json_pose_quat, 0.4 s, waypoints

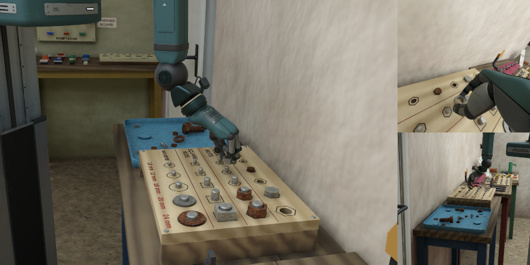R 582 35 126, 15 32 -94, 91 -41 1, 10, tips 16 28 124, 15 62 126, 7 45 64. Base. Camera 817 -826 486, -32 89 -32, 93 36 5
{"arm": {"position": [0.582, 0.035, 0.126], "rotation": [0.094, -0.826, -0.534, -0.151], "gripper": 0.010, "thumb": [0.016, 0.028, 0.124], "index": [0.015, 0.062, 0.126], "middle": [0.007, 0.045, 0.064]}, "base": [0.000, 0.000, 0.000]}

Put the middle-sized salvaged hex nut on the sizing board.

{"arm": {"position": [0.609, 0.003, 0.116], "rotation": [0.087, -0.839, -0.514, -0.154], "gripper": 0.000, "thumb": [0.017, 0.035, 0.123], "index": [0.016, 0.054, 0.123]}}
